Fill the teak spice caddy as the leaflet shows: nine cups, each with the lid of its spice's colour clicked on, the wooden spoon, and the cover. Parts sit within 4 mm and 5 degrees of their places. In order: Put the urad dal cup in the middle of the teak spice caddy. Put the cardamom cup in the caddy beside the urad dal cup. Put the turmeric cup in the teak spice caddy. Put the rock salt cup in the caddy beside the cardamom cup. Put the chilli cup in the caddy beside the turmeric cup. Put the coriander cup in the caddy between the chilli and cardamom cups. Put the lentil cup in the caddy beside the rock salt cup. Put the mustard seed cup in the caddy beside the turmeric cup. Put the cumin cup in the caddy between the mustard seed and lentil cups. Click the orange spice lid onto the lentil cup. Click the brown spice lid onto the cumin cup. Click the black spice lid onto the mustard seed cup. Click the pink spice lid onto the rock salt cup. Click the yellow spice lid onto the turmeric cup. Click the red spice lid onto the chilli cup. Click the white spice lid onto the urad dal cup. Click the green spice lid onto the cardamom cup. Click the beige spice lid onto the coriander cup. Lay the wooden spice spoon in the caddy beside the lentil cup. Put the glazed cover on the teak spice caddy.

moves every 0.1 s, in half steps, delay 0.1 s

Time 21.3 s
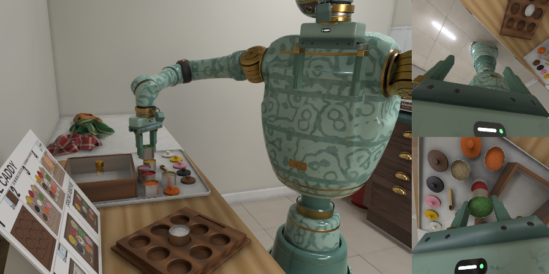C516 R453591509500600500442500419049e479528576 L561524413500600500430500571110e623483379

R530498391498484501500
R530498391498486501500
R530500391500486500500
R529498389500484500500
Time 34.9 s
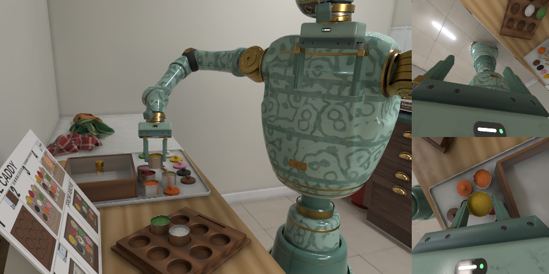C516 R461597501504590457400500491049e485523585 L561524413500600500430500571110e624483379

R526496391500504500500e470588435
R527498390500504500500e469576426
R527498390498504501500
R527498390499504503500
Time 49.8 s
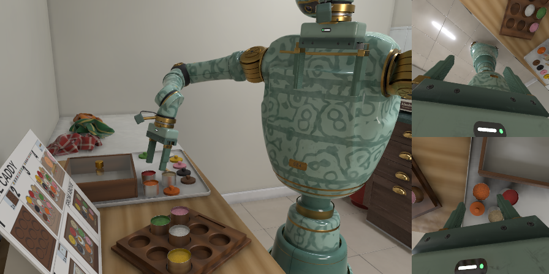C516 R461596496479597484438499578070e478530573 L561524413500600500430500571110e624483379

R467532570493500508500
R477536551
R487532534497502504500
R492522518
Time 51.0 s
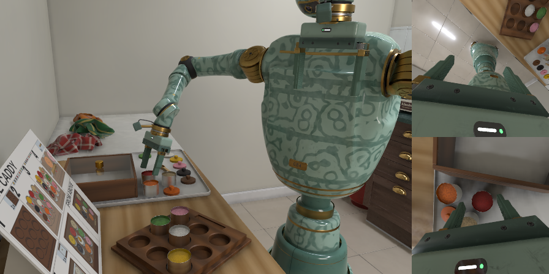C516 R453609512474594480438500579070e485524585 L561524413500600500430500571110e624483379

R499528503
R500522500
R502514499
R502508499
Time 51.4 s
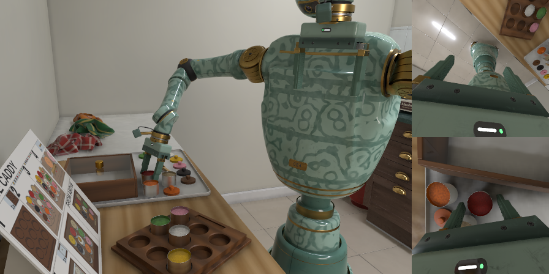C516 R453614512474594479438500579070e484526583 L561524413500600500430500571110e624483379

hold
hold
R501498502500500500460
R501498502500500500460
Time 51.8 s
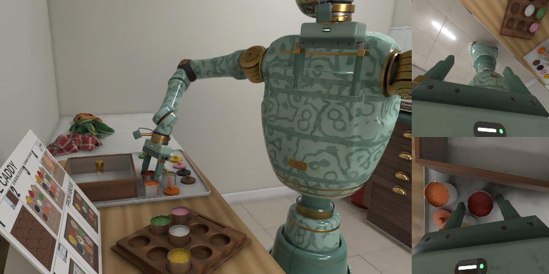C516 R453615512474594479438500579070e484527583 L561524413500600500430500571110e624483379

R500500500500500500460
R500500500500500500490
R500496500500500500490
R500480500500500500490
R500458500
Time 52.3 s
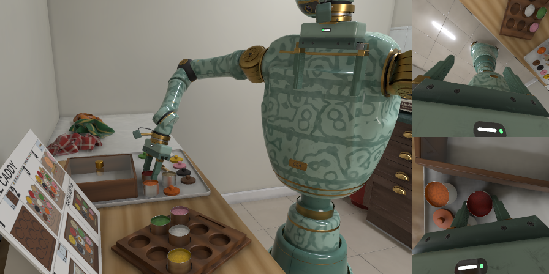C516 R453614512474594480438500579049e484526583 L561524413500600500430500571110e624483379

R502434499500494500500
R502418492500488500500
R506414469500484500500
R510420442499480498500
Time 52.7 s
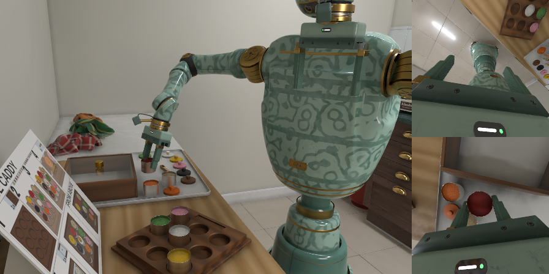C516 R453600511475594478434500575049e486521586 L561524413500600500430500571110e624483379

R516446415500478500500
R521470398500476500500
R520488389500476500500e455548420
R522494388500478500500
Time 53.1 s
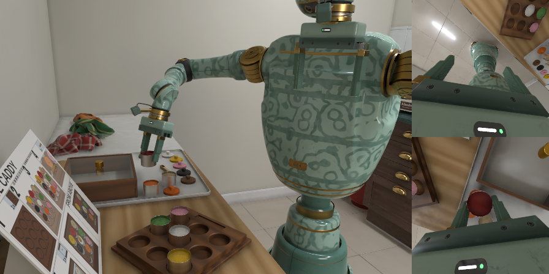C516 R457591493479594474423500563049e481526579 L561524413500600500430500571110e624483379

R523498390498478501500
R523498390498478501500
R521498391498478501500
R523498390500476500500
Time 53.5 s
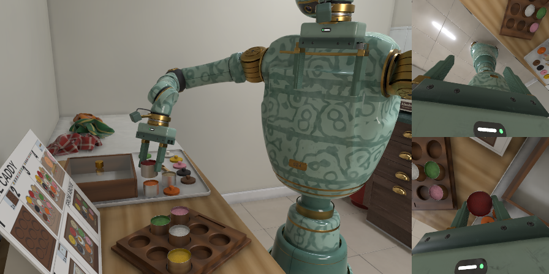C516 R462590467485594471412501548049e472536555 L561524413500600500430500571110e624483379

R523498390500476500500
R523498390498478501500
R524498392498478501500
R524498392498478501500
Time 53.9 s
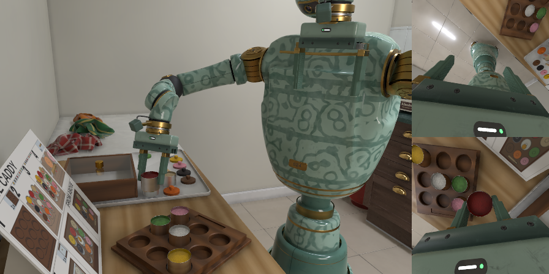C516 R466591447489595469406501535049e470539538 L561524413500600500430500571110e624483379

R521500391498476501500
R522504393498476501500
R522518397498478501500
R521532403498478501500
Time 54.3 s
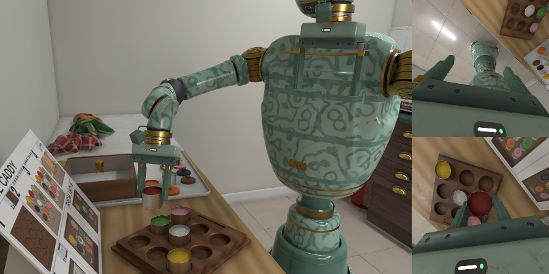C516 R470591424495595468402501518049e473540517 L561524413500600500430500571110e624483379

R515548426498480501500
R510556454498484501500
R506552477498490501500
R502538487498494501500
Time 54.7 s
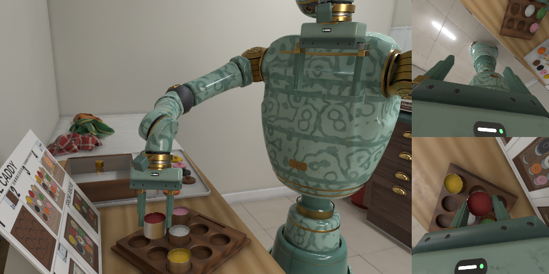C516 R473602410499594467400501504049e482544499 L561524413500600500430500571110e624483379

R500522496
R500508500
hold
hold
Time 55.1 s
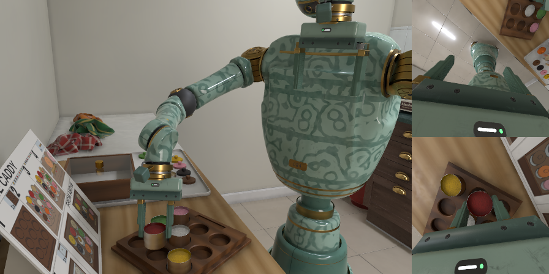C516 R473605409499594467400500503049e483545498 L561524413500600500430500571110e624483379

hold
R508506494
R513514486
R512522489
R505524497
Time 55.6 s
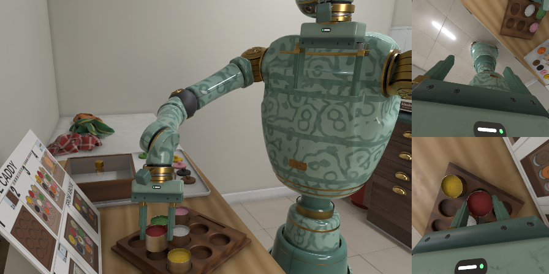C516 R475607408499594467400501503049e484546497 L561524413500600500430500571110e624483379

R501524502
R498520501
R500514500
R503508501
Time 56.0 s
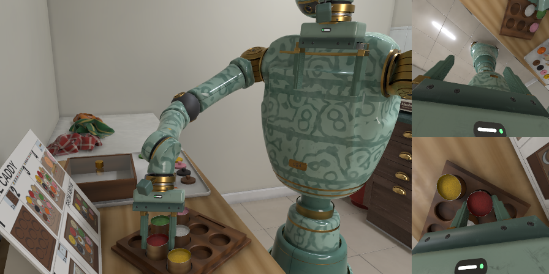C516 R475613407499594467400501504049e486549496 L561524413500600500430500571110e624483379

R501504502
hold
hold
hold
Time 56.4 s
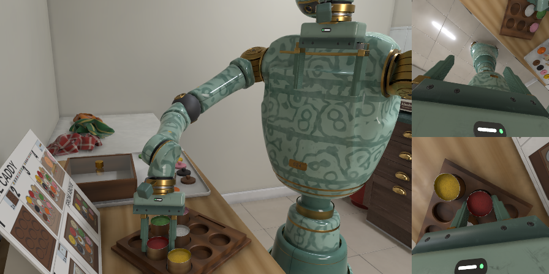C516 R475614407499594467400501504049e487549496 L561524413500600500430500571110e624483379

R500500500500500500510
R500500500500500500509
hold
hold
R503486501
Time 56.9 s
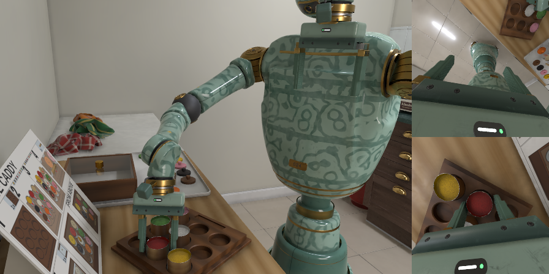C516 R475614407499594467400501504058e487549495 L561524413500600500430500571110e624483379

R503466501
R499448512
R497440533503500501500
R497448563
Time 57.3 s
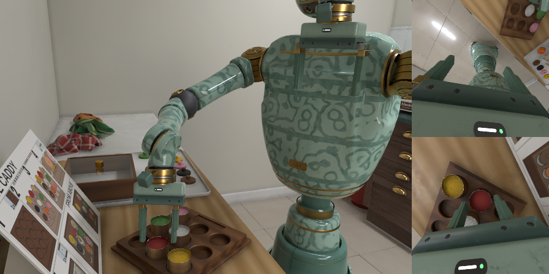C516 R475606408499594467400500504058e484546497 L561524413500600500430500571110e624483379

R495466593
R495486614504498498512
R495498623
R495502623504500500500
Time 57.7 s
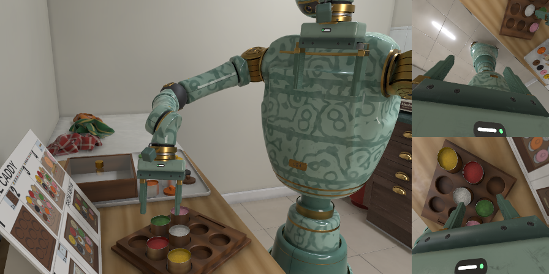C516 R474600431499595468400500503070e473543520 L561524413500600500430500571110e624483379

R497502622504500500500
R497500622505500497500
R497502622505500497500
R495502623
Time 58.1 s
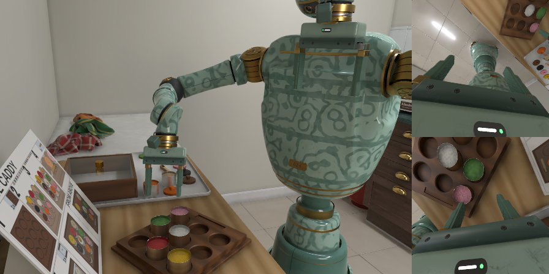C516 R473600456499596470400500503070e471540543 L561524413500600500430500571110e624483379

R495502623504500500500
R497500622
R497500622504498498500
R495502623505498497500
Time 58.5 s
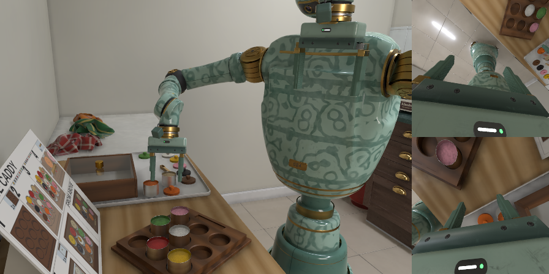C516 R472600481499596472400500503070e475533567 L561524413500600500430500571110e624483379

R495504623
R497510613504500500500
R497514597
R498518573
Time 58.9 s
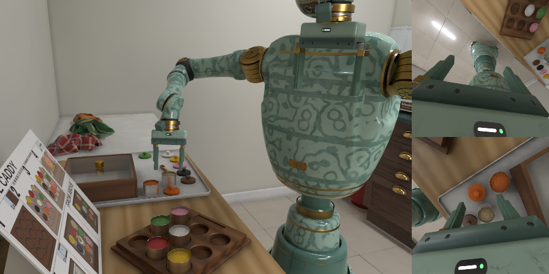C516 R471602503499597474400500503070e484523584 L561524413500600500430500571110e624483379

R500522550502500499500
R500518530
hold
R500502504
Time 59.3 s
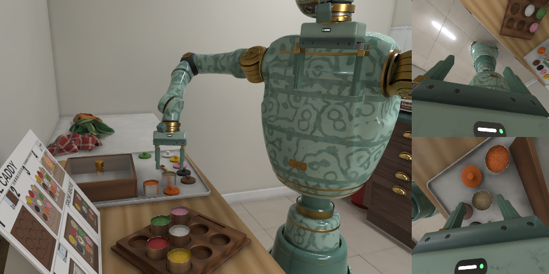C516 R471605511499597475400500503070e487520587 L561524413500600500430500571110e624483379

hold
hold
R499510498
R497524499
R497532499
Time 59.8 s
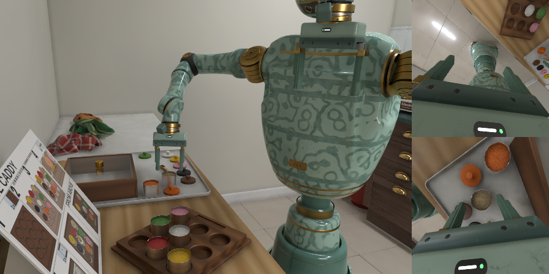C516 R471607511499597475400500503070e486521587 L561524413500600500430500571110e624483379

R498532501
R503528501
R503522501
R500512500
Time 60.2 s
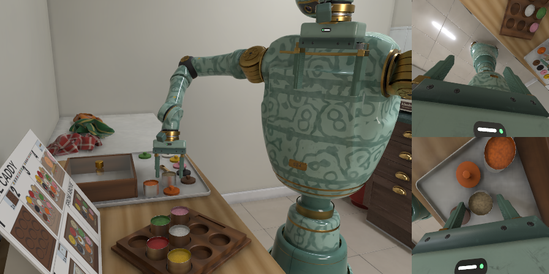C516 R471613511499597475400500503070e485524585 L561524413500600500430500571110e624483379

R500506500
hold
hold
R500500500502500499460
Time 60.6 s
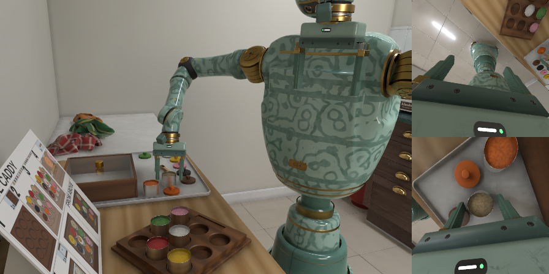C516 R471615511499597475400500503070e485524585 L561524413500600500430500571110e624483379

R500500500502500499460
R500498500500500500460
R501498502500500500490
R501496502500500500490
R500480500500500500490
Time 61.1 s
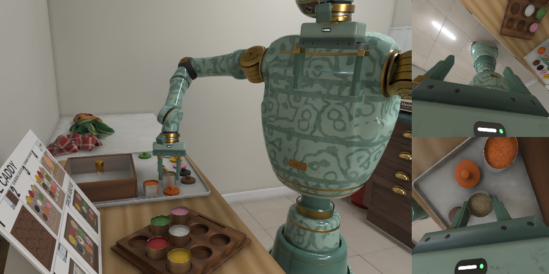C516 R471615511500597476400500503049e485525584 L561524413500600500430500571110e624483379

R500458500
R500432500
R499414498
R499402489
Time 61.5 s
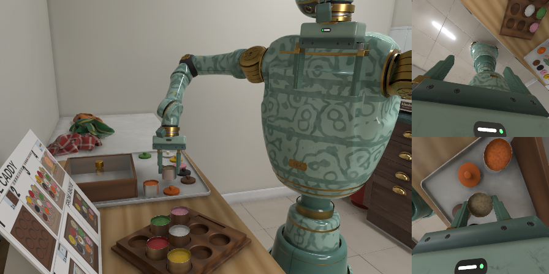C516 R471607511499597476400500503049e486521587 L561524413500600500430500571110e624483379

R498396476500502500500
R495408453
R493426427500500500500
R489454404
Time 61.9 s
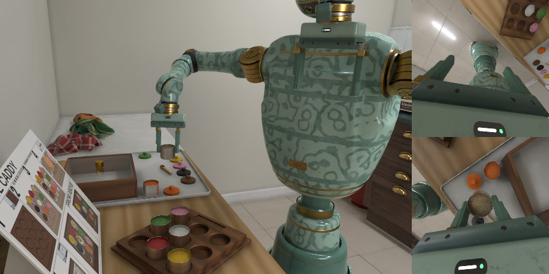C516 R470587506499597476400500504049e487518588 L561524413500600500430500571110e624483379

R488476393
R488492388e447544397
R489496386
R490498388
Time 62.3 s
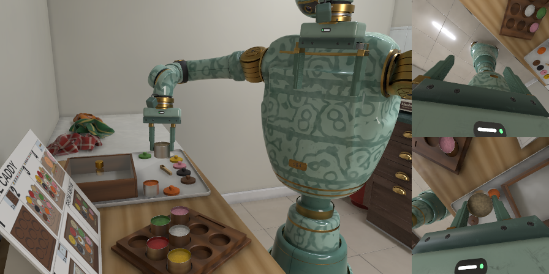C516 R468581482500597476400501503049e473529564 L561524413500600500430500571110e624483379

R490500388
R488498388
R488500388
R488500388
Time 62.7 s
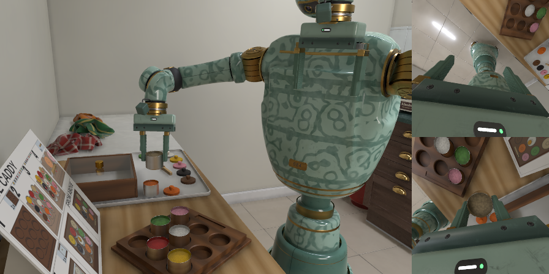C516 R465581461500597476400501503049e470533546 L561524413500600500430500571110e624483379

R488502388
R489514390
R488530397
R491558416
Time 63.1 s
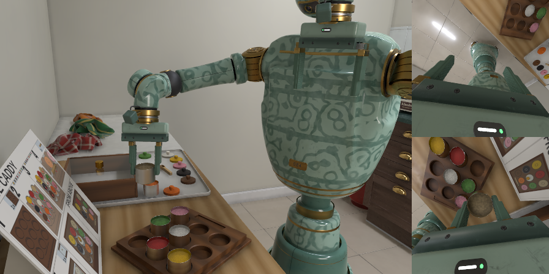C516 R463582438501597476400501503049e470534522 L561524413500600500430500571110e624483379

R494580438
R494586458
R495576473
R496560484
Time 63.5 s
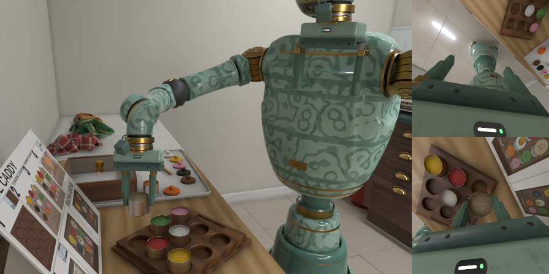C516 R462598423500597476400501503049e478541505 L561524413500600500430500571110e624483379

R499544489
R500522496
R498508501
hold
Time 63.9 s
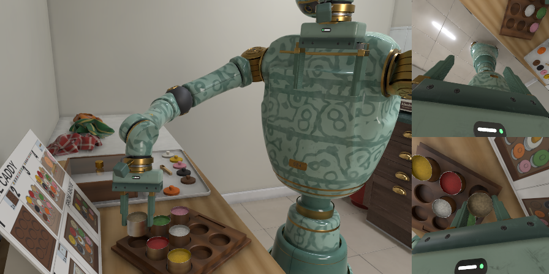C516 R461606420500597476400501503049e480544503 L561524413500600500430500571110e624483379

hold
hold
hold
R506504490
R511512483
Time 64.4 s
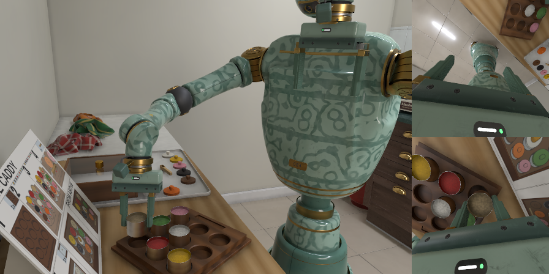C516 R461606421500597476400500503049e480544503 L561524413500600500430500571110e624483379

R510520485
R504524495
R500522500
R499520503
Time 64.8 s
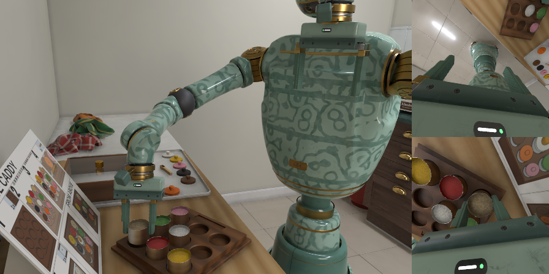C516 R463610418500597476400501503049e482546500 L561524413500600500430500571110e624483379

R501514502
R502510499
hold
hold
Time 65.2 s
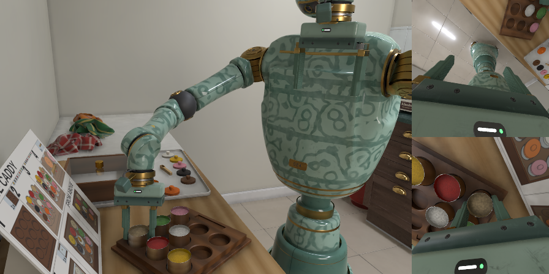C516 R463613418500597476400500503049e483547500 L561524413500600500430500571110e624483379

R501500502
hold
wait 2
R501498502500500500510
R501498502500500500509
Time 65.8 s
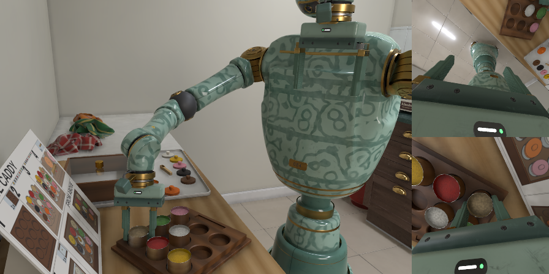C516 R463614418500597475400500503049e483548500 L561524413500600500430500571110e624483379

hold
R500500500
R500488500
R500468500
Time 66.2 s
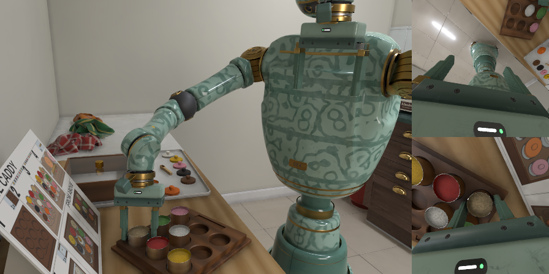C516 R463614418500597476400501503058e483548500 L561524413500600500430500571110e624483379

R500444504501504502500
R499426514504510500500
R498428542506518499500
R494446578509524500500
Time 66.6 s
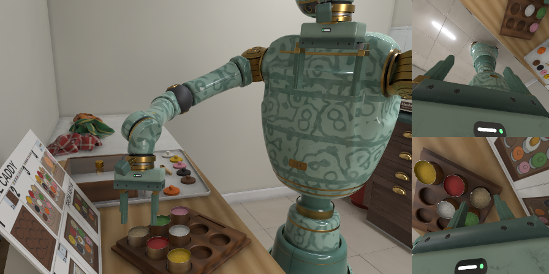C516 R462601420498597477400500508058e480543502 L561524413500600500430500571110e624483379

R491470607511528499512e464492590
R492488617512530496500
R493496619512530496500
R493498619512530496500
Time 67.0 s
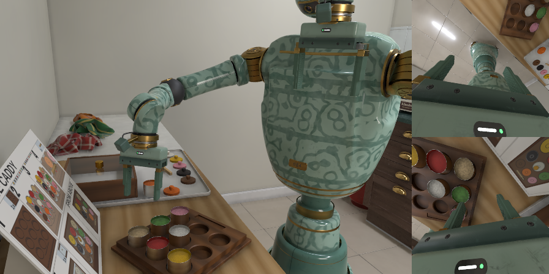C516 R461596441495599484404500528070e473540519 L561524413500600500430500571110e624483379

R493502619511530494500
R493502619511530494500
R494502621512530493500
R494504621511530494500
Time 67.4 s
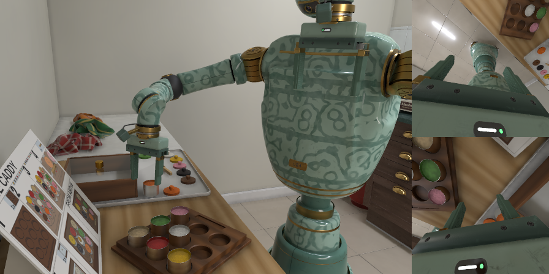C516 R459596466495600492412500547070e470538539 L561524413500600500430500571110e624483379

R494510612510528493500
R495514596508524494500
R497520574506518494500
R500522550505512497500
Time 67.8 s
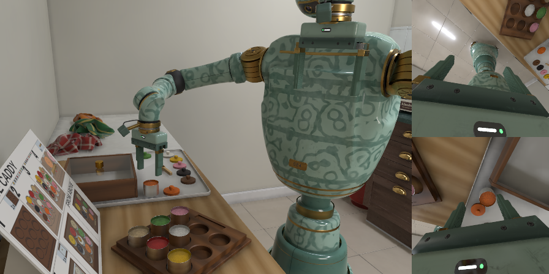C516 R458599489499600499423500564070e473535559 L561524413500600500430500571110e624483379

R500516530504508498500
R500508513
hold
hold
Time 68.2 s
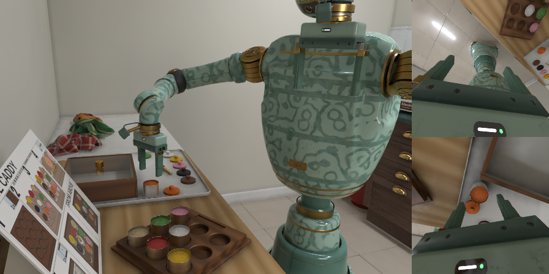C516 R458601492500600500425500567070e474535562 L561524413500600500430500571110e624483379

hold
R502510499
R502524499
R504538500
R504546500
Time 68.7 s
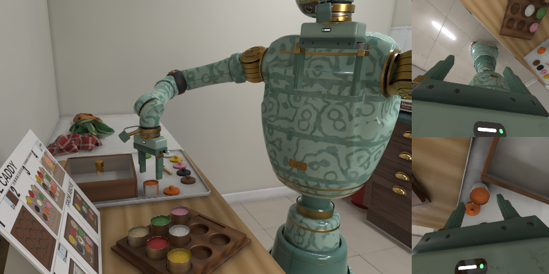C516 R458604492500600501425500567070e474536561 L561524413500600500430500571110e624483379

R504544500
R502538499
R500528500
R500520500
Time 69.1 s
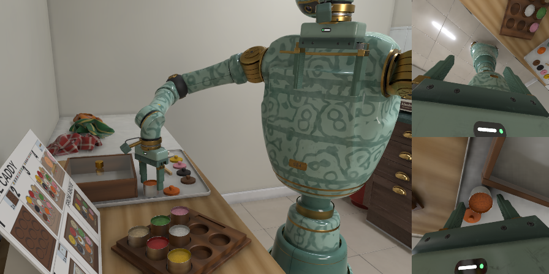C516 R459614492500600501425500567070e475541559 L561524413500600500430500571110e624483379

R501512502
R503506501
R500502500
hold
